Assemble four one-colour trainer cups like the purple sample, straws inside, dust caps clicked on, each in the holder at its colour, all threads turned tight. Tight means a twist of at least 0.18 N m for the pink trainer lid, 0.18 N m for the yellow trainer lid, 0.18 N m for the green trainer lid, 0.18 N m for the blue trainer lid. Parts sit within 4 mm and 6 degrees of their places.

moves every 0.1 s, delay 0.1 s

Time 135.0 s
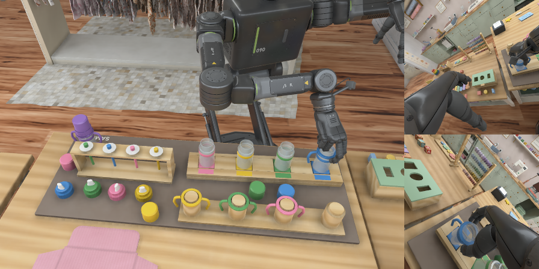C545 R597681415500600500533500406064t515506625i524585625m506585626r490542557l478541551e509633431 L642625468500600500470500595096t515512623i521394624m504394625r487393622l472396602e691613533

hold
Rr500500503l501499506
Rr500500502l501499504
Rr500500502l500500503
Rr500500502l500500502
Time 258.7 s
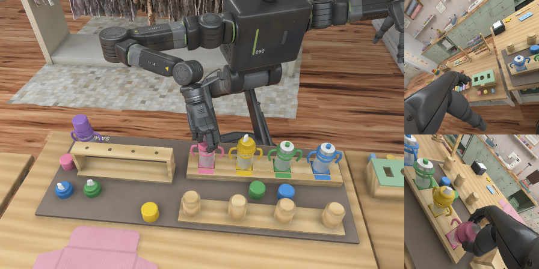C545 R503677421500600500524500403045t515517625i524578625m506577625r490540558l479540553e428631484 L642624468500600500470500595096t515512623i521394624m504394625r487393622l472396602e691614532

R501499500500521501500t505538487r499501499l500501498
R501499500500520500500
R500499500500520500500e508499480
R500499500500519501500r500502499
R501499500500519501500
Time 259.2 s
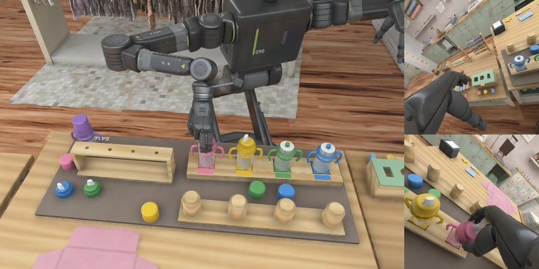C545 R503677421500600500487500401045t516517624i524578625m505577625r490542556l478542551e433631475 L642624468500600500470500595096t515512623i521394624m504394625r487393622l472396602e691614532

R501499500500520500500
R500499500500520500500
R500499500501519500500
R500499500501515501500
R500499501499494500500
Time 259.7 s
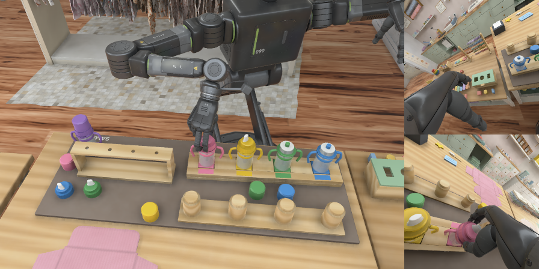C545 R503677421500600500458500409045t512517624i525577625m506577625r490543556l478542551e437632467 L642624468500600500470500595096t515512623i521394624m504394625r487393622l472396602e691614532

R500499501499488500500t510539487
hold
hold
hold
R500499500501508500500
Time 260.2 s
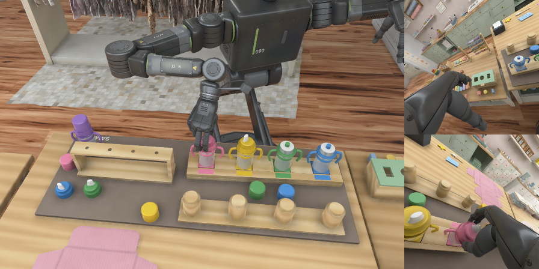C545 R503677421500600499463499407045t515517624i524577625m505577625r490543556l478542551e436632468 L642624468500600500470500595096t515512623i521394624m504394625r487393622l472396602e691614532

R500499500501515500500
R500499500500512500500
hold
R499499501500502500500t512539487i496479495
hold
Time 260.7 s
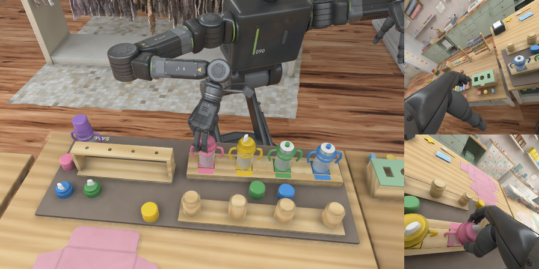C545 R503677421500600500451500413045t511517624i525576625m506577625r490543556l478542551e439633465 L642625468500600500470500595096t515512623i521394624m504394625r487393622l472396602e691614532

hold
Rt506521496i498489498m500490498
Rt499500500i501500500m500499500
Rt499499500i500501500m500501500
Rt500499500i500502500m500502500
Rt501499500i500502500m500502500
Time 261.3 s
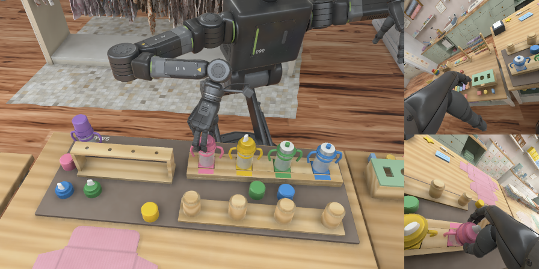C545 R503677421500600500451500413049t510514624i525578625m506579625r490543556l478542551e439633465 L642624468500600500470500595096t515512623i521394624m504394625r487393622l472396602e691614532

Rt501499500i500503500m500502500
Rt502492500i499508500m500507500r500498504l500499503
Rt503494500i499507500m500506500r500499504
Rt503496500i499503500m500503500r500498507l501498506
Rt502500500i499499500m500499500l500499503
